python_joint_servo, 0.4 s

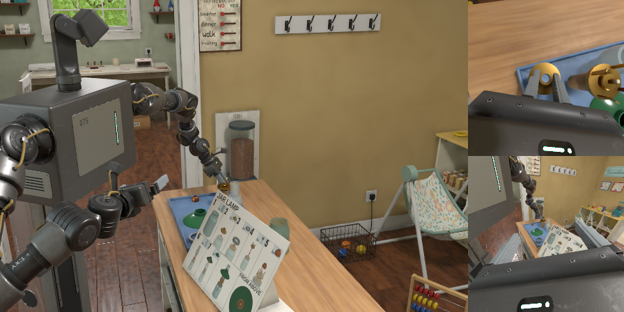R joints 28 50 -27 143 -42 19 -125, 315 -86 1241, -11 99 -7, 94 13 31, 110. L joints 14 81 -124 53 53 8 -56, 188 806 862, 56 10 -82, 17 -99 0, 25. Torso joints 878. Camera 909 -1031 1712, -33 88 -34, 94 35 -1
right.servo_j([0.495, 0.877, -0.463, 2.488, -0.732, 0.334, -2.175])
right.gripper.move(0.110)
left.servo_j([0.249, 1.406, -2.169, 0.926, 0.928, 0.132, -0.973])
left.gripper.move(0.025)
torso.move(0.878)

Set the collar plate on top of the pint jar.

right.servo_j([0.494, 0.878, -0.463, 2.486, -0.732, 0.336, -2.177])
left.servo_j([0.387, 1.685, -2.043, 1.272, 0.710, 0.248, -1.218])
left.gripper.move(0.000)
